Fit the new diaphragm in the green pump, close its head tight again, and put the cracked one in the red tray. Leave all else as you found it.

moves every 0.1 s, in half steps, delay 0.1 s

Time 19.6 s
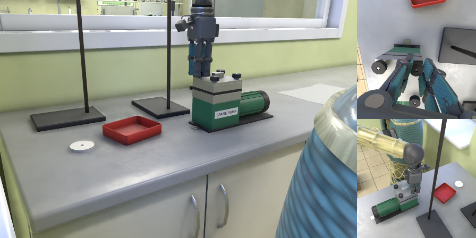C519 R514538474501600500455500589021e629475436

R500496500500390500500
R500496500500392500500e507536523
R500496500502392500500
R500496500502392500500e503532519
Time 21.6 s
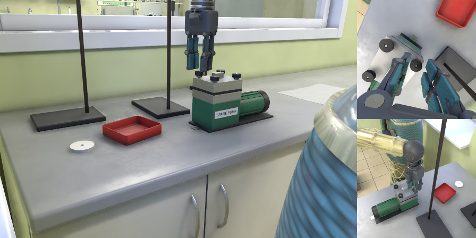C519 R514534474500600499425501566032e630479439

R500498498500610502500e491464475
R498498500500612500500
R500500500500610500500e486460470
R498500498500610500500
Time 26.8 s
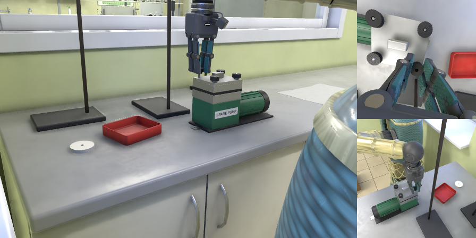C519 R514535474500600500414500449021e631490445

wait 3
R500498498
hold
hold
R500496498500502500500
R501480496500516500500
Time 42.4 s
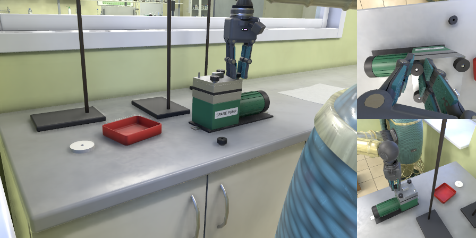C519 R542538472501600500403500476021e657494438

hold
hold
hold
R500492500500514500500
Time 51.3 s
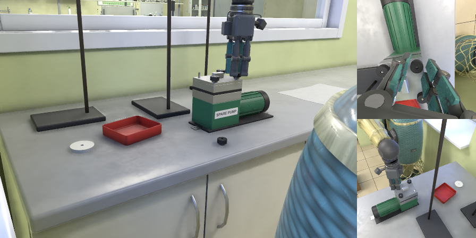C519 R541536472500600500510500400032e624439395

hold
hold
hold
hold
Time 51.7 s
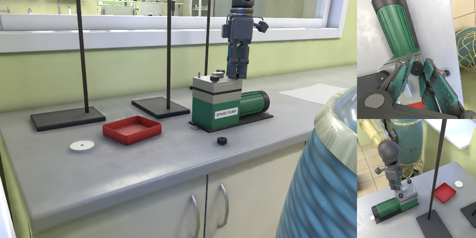C519 R541537472500600500502500400022e622438394

hold
R498500500500450500500e535520527
R498500500500402500500e568542552
R498498500500386502500e576554561
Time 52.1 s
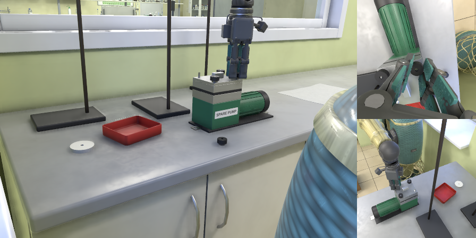C519 R541537472501600500517500401021e625440396

R498498500500382502500e572560562
R496498499500382502500e566564562
R496498501500382502500
R496498501500382502500e549564555
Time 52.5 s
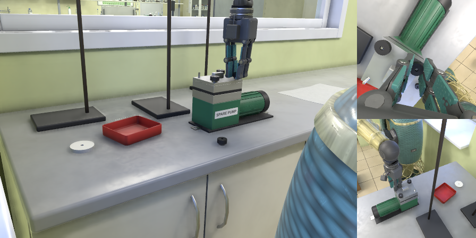C519 R542538472501600500585499448021e639451408

R496498501500382502500
R496498501500382502500e538562548
R496498501500382502500
R494498501500384502500e527556540
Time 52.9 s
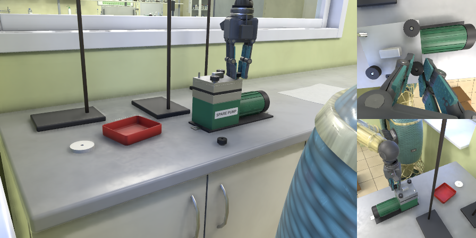C519 R542538472501600500595499531021e648464419

R494498501502386502500
R494498501502386502500e521552535
R494496501502388502500
R496496499502388502500e514546528
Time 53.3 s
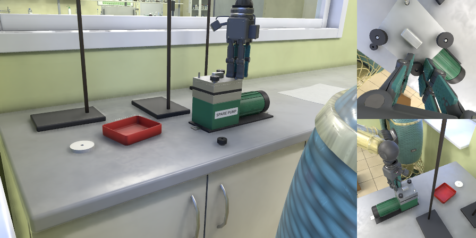C519 R542538472501600500540500592021e653475426

R494496499502388502500
R494496499500388502500e511540524
R496496499502392502500
R496496499502392502500e507534519
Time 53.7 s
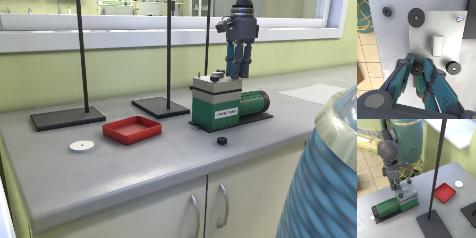C519 R542538472501600500459501591021e655483431

R496496499500392500500
R496494499500392500500e506532517
R496492499502394502500
R496488497500394500500
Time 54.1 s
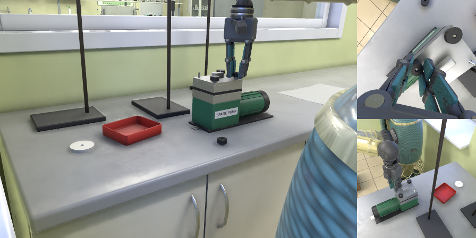C519 R542538472501600500406501535021e656490435

R498486498500394500500e500522514
R498490500500398500500e502526514
R500494500500434500500
R500498498502474500500
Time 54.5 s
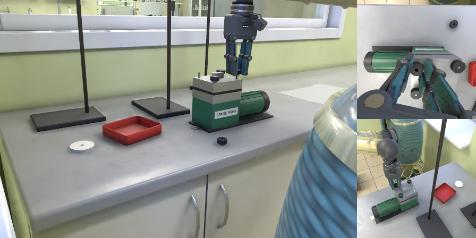C519 R541535472500600500409500459021e656494438

R498498498
R500498500500500500500
R500498500498502500500
R500484498500514500500
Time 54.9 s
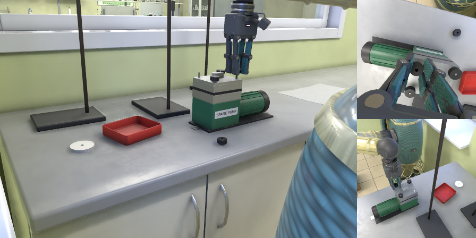C519 R541535472500600500414500449021e657495438

R501468496500532500500
R504464482500560500500
R510472469500586500500e513476480
R518482456500598500500e524480475
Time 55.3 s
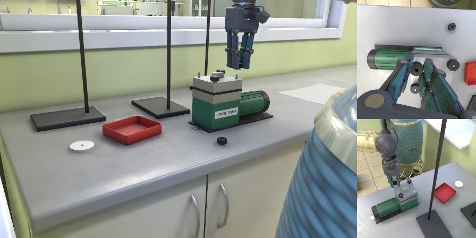C519 R542530471500600500404500471021e657492436

R523492449498598502500e530482472
R524500445498598502500e535484468
R524508443498598500500e532488470
R522518446498598500500e530490474
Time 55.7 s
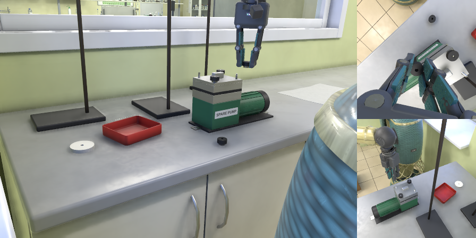C519 R547528460499600500410499543021e663488430

R515536462498598500500e523492479
R511552475498600500500e516492484
R506562485498602500500e510492487
R502564488500602502500e506490489
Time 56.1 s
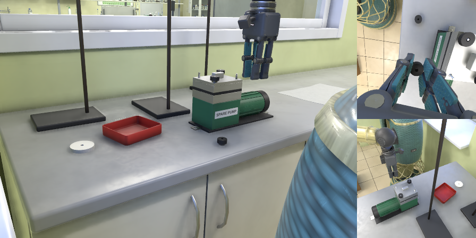C519 R551536452500600500463500593021e669486425

R501566492500602502500e499488490
R501566496498604500500e495482489
R498570498498608500500e489480492
R498572498500606500500e485478494
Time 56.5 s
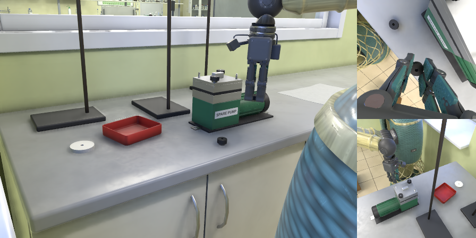C519 R552551450500600500539500592021e669483423

R500576498500578502500
R500582498500536502500
R500572498
R498550500e494514515
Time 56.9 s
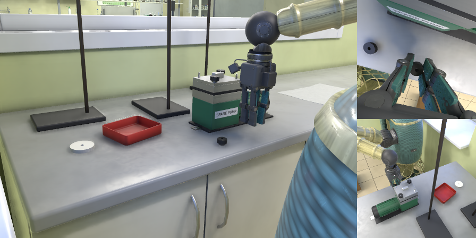C519 R552568450500600500582500557021e665480423

R498524498e499512510
hold
hold
R500502500500500500513
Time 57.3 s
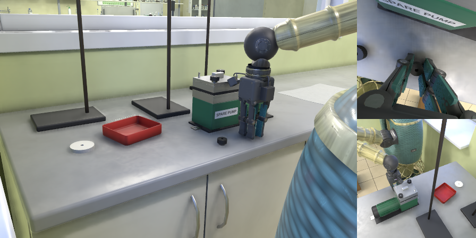C519 R551574450500600500582500557021e664482425

hold
hold
hold
R498490498
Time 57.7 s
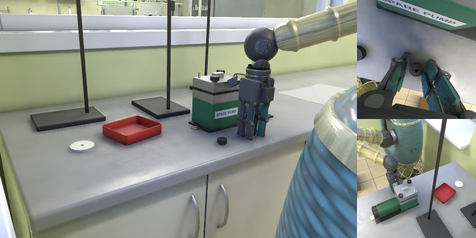C519 R552575451500600500582500557034e664483425

R498464498
R500436500500508500500e509482481
R500410500500540500500e516496486
R500398500500574500500e519510495
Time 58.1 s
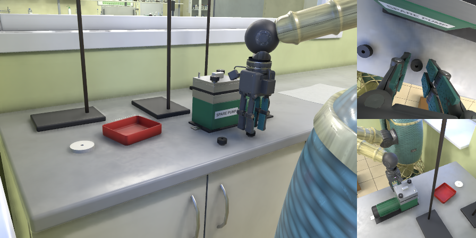C519 R552568450500600500583500555034e665480423

R500396502498598500500e507484481
R496398501498610500500e490444458
R488396502498616498500e471418444
R477402507500618498500e454408439
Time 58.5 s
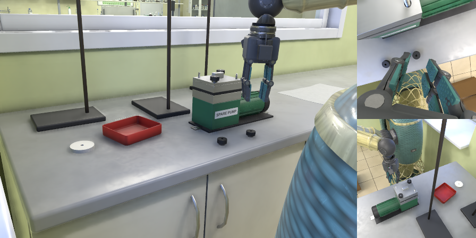C519 R551546451499600500600501492034e667476418

R453428516500616500500e425404447
R430454525500616500500e395404455
R411480530498616500500e374412464
R409498532500616500500e363422467
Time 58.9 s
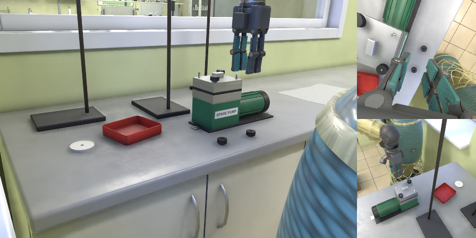C519 R542529454500600500557500418034e652456407

R421520527500616500500e369436466
R443534518500606500500e388450462
R470536510502568500500e420464465
R492532503502528502500e450476469
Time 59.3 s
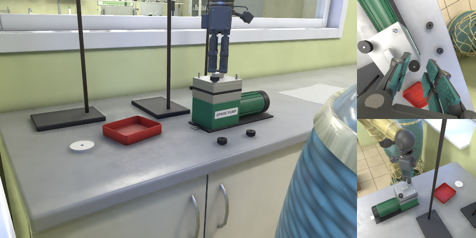C519 R525532459501600499476499403034e623441399

R502524498e471484476
R502516498502500500466e482490485
R500508500e489494492
R500504500500500500500
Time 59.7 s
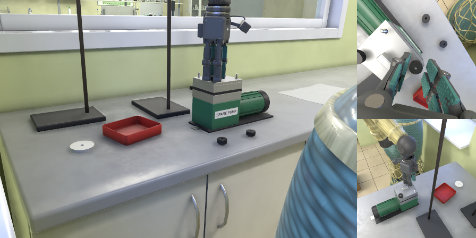C519 R524538460500600500464500407028e615437394

hold
hold
hold
R498502498500450500500e532522533
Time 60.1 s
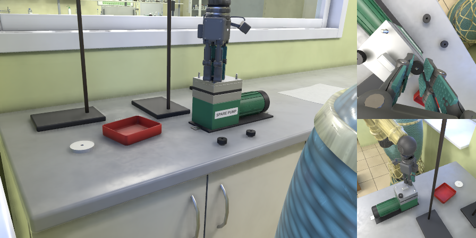C519 R524538460500600500464500407022e615437394

R498502498500400500500e560544563
R498502500498380502500e568556576
R498502500498378502500e566562578
R498502500500378502500e559566573
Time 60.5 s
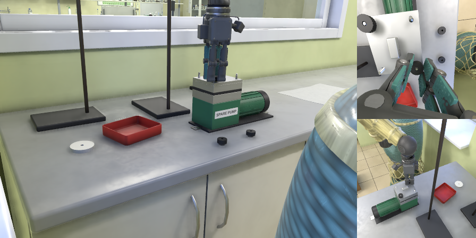C519 R524538460501600500531500405021e624444403

R496502501500378502500e551566568
R496500501500380502500e544564563
R496500501500382502500e536562558
R496500501500384502500e531560553
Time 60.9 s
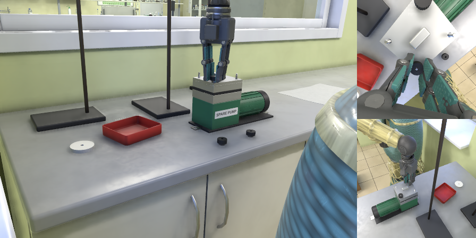C519 R524538460501600500594499465021e634457417

R496500501500386502500e526558548
R495500503502386502500
R496500501502388502500e519552539
R496500501502390502500
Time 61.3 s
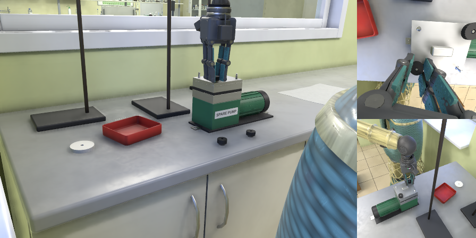C519 R525538460501600500589499546021e639468426

R496500501500390502500e511548534
R494500501502388502500
R494500501502388502500e508544529
R494500501502390502500
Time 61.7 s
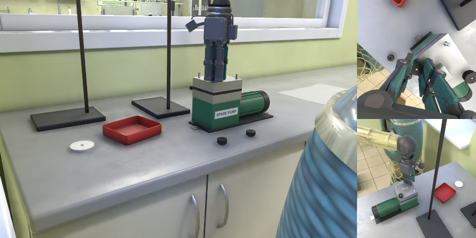C519 R525538460501600500527500596021e642477433

R494500501502390500500e506540527
R496500501502390500500
R496500501500390502500e505538523
R496498499500390502500
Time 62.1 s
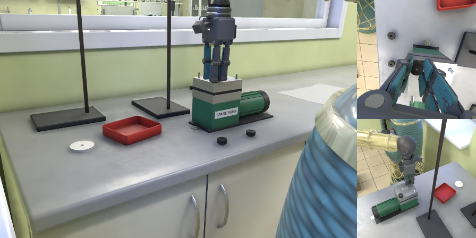C519 R525538460501600500448501586021e643485438

R496498499500392502500e501534518
R496498499502392500500
R496498499502394500500e500530516
R496498499502396500500
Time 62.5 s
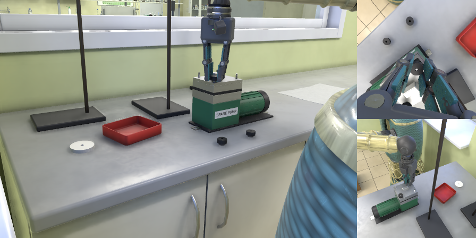C519 R524538460501600500403501523021e643491442

R498498500500406500511e500528514
R498498500500446500500
R498500500500482500500
hold
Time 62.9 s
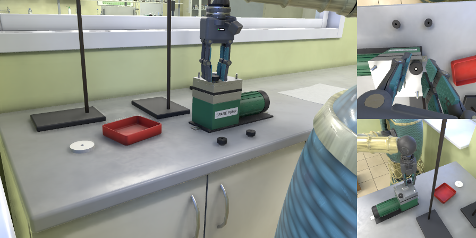C519 R524538460501600500404500471032e643496445

R500494498500508500500
R500480500500538500500
R500472500500566500500
R500480498500588502500e502474486
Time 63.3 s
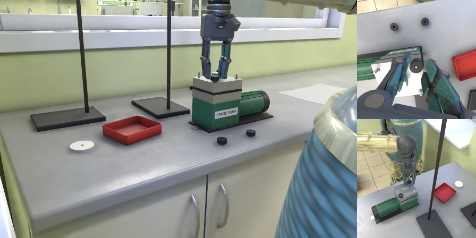C519 R524535460500600500401500489032e643495444

R498494498500600502500e502476486
R500502500500606500500
R498500500500606500500e498472484
R498498498500606500500
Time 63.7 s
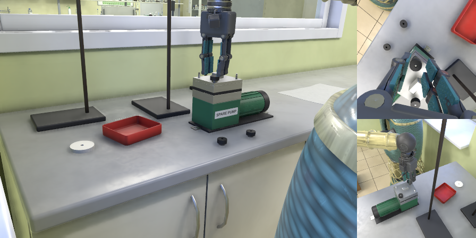C519 R524534460500600500420500559032e643489440

R500500500498606500500
R500498500498606502500e499470480
R498498498500606502500
R498500498500606500500e495466477
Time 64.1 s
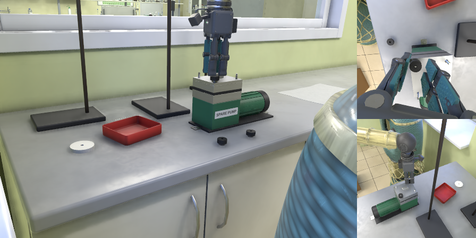C519 R524534460500600499486500599032e643482436

R498498498500610500500
R498500500500610500500e491462475
R500498500500610500500
R500500500498612500500e488458468
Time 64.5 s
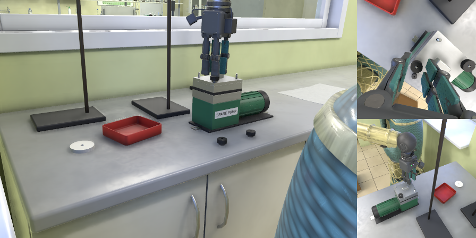C519 R524534460500600500563500578032e641474431

R498498498498610502500
R498498498500610500500e485454464
R500498498500612500500
R498500500500616500500e474446454
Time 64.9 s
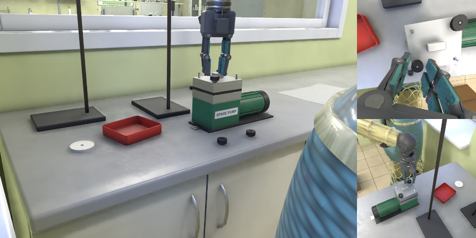C519 R524534460500600500600500506032e639464423

R498500500500618500500
R498500498500616500500e465444445
R500498498500616500500
R500502500500612500500e457448444
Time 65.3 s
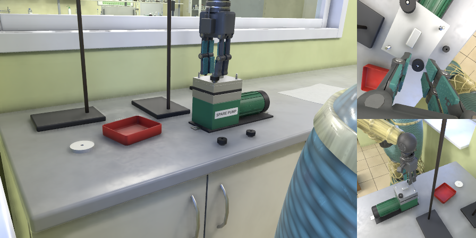C519 R524534460500600500569500427032e632452412

R500514500500598500500
R500526498500574500468e462472467
R500520500500542500500
hold
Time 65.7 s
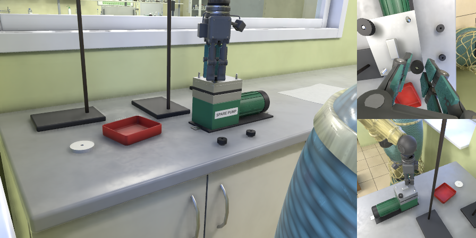C519 R524537460500600500510500401023e623443402

hold
R500502500500488500500
R500502500500444500500e530526534
R500502500500402500500e548550559
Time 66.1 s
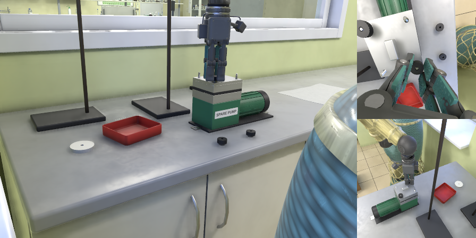C519 R524537460500600500516500401022e622442401

R500502502500382500500
R498502502500378502500e549564567
R498502502500380502500e546566565
R497502504500382502500e538564560
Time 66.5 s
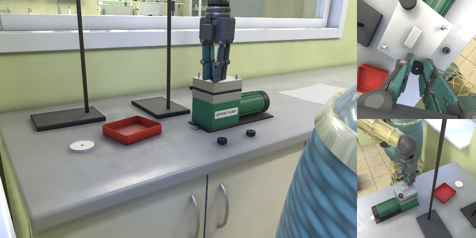C519 R524538459501600500585499447022e632453413

R497502504502384502500
R495502503502384502500e526556548
R495500503502384500500
R495500503500384502500e518556543
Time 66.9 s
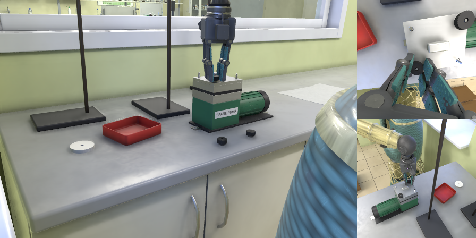C519 R525538460501600500596499529021e639465424

R495500503500386502500
R495500503502388502500e513548534
R494500501502390502500
R494500501502390502500e508544529
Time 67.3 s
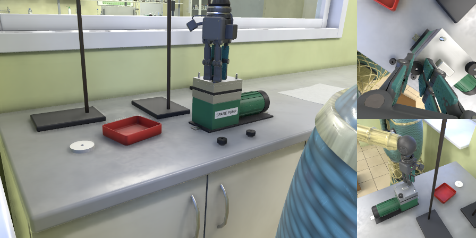C519 R525538460501600499543500591021e642475432

R494500501502390502500
R494500501502390502500e507542525
R494500501502388502500
R494500501502388502500e505538523
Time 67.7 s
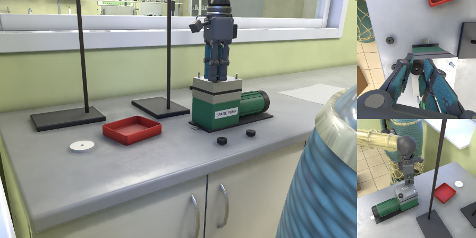C519 R525538460501600500464501593021e643483437

R496500499502390502500
R496500499502392502500e503534519
R496500499502392500500
R496500499500394500500e500530516
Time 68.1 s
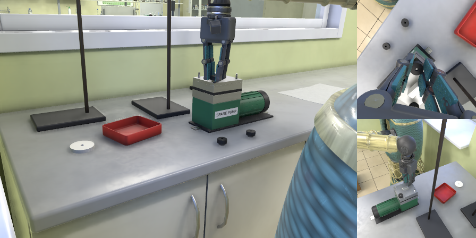C519 R525538460501600500408501538021e644490441

R496500499500394500500
R496500499500414500500
R498500500500454500500
Re501512506
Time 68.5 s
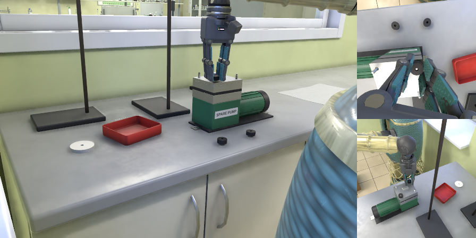C519 R524538460501600500404500473021e643495444

R498500500500496502500
hold
hold
R498500500502500500511
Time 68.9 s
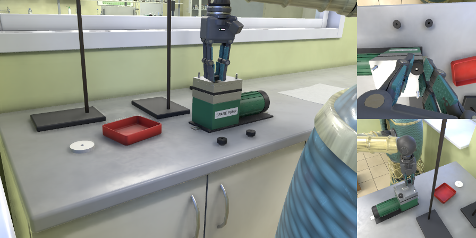C519 R524538460500600500404500471021e643496445

hold
R498498498500498502500
R500498498
R502492500500514500500
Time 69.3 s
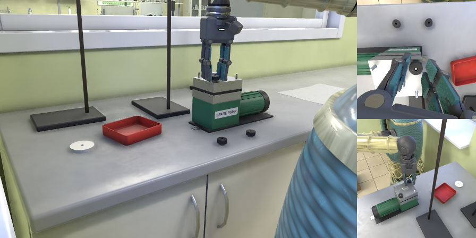C519 R524538460500600500405500470032e643496445

R500478500500544500500
R498472498500572500500
R498482498500592500500e498472486
R498496500498600500500e500476486
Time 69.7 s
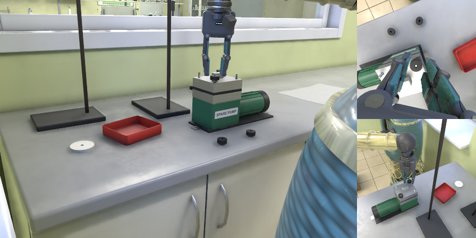C519 R524534460500600500400500509032e643492443

R500502502498604502500
R500498500500606502500e500472482
R499496496500606500500
R498500498500606500500e497468481
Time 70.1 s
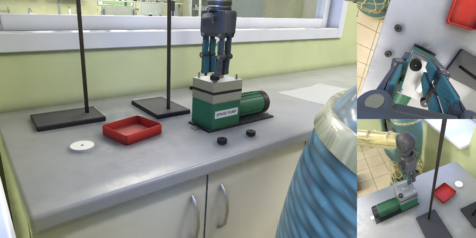C519 R524534460500600500436500577032e643487439

R498500500500606500500
R500500500500608500500e495466479
R500498498498610500500
R498500498498612502500e494462473
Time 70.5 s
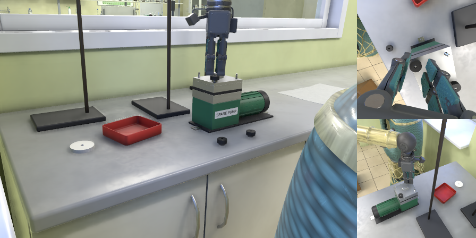C519 R524534460500600500511500599032e642479435

R498498500500612500500
R498500500500610500500e490460470
R498498498500610500500
R500500498500610500500e487456466
